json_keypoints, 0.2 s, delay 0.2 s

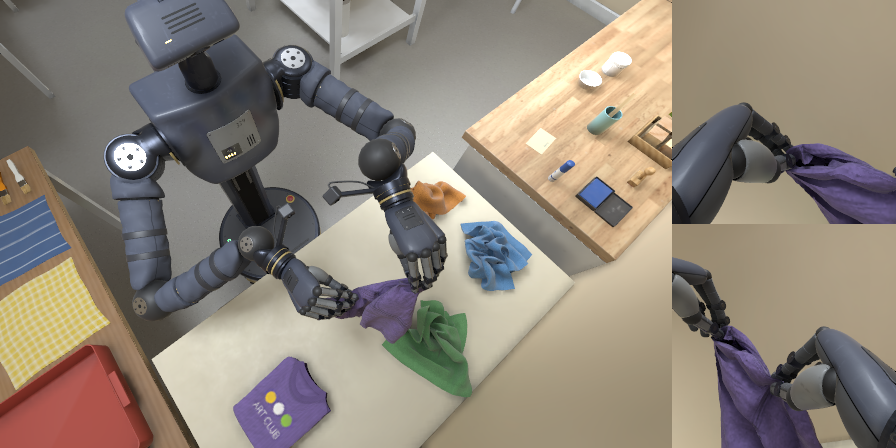R 625 -42 1210, 73 57 -39, 65 -39 65, 0, tips 16 38 125, 21 50 126, 7 49 126, -12 47 122, -28 49 109. L 681 52 1284, 62 -19 -76, -73 23 -65, 0, tips 15 -44 124, 21 -57 127, 4 -55 126, -13 -47 121, -27 -49 109. Base. Camera 684 -140 1839, -29 26 -92, 63 78 2
{"right": {"points": [537.3, -109.8, 1256.9, 618.2, -37.9, 1203.9, 631.2, -45.8, 1216.9], "thumb": [15.7, 38.0, 125.0], "index": [21.2, 50.4, 125.7], "middle": [7.3, 49.2, 126.1], "ring": [-12.5, 47.0, 122.0], "little": [-27.8, 49.3, 108.7]}, "left": {"points": [607.3, 74.7, 1376.2, 674.1, 54.5, 1278.0, 688.7, 49.9, 1290.9], "thumb": [15.5, -43.5, 124.1], "index": [20.7, -56.5, 126.7], "middle": [4.2, -54.7, 126.2], "ring": [-12.6, -47.1, 121.3], "little": [-27.2, -49.4, 109.5]}, "base": [0.0, 0.0, 0.000]}

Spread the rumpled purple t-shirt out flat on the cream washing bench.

{"right": {"points": [543.0, -117.0, 1286.6, 615.8, -46.5, 1221.5, 629.1, -49.5, 1236.2], "thumb": [20.3, 76.3, 104.6], "index": [18.6, 27.4, 114.7], "middle": [4.8, 37.8, 119.8], "ring": [-12.5, 46.9, 122.0], "little": [-27.8, 49.7, 109.2]}, "left": {"points": [606.8, 93.8, 1372.9, 669.7, 63.8, 1274.7, 683.4, 57.0, 1287.6], "thumb": [20.2, -78.2, 104.6], "index": [19.2, -33.0, 115.7], "middle": [4.8, -43.2, 120.4], "ring": [-12.6, -47.6, 121.2], "little": [-27.3, -49.5, 109.0]}}
